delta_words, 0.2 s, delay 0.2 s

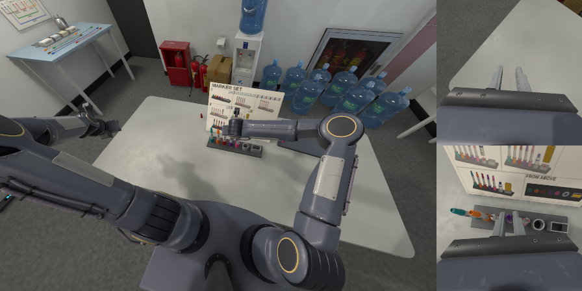R 77 621 505, 2 82 58, 100 0 -3, 14. L -509 554 466, -19 79 58, 95 0 32, 26. Base. Head 14 56. Camera 760, 0 83 56, 100 0 0

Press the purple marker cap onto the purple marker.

R down 9 tipaway 0 close 14 L right 0 B500500500 E499500
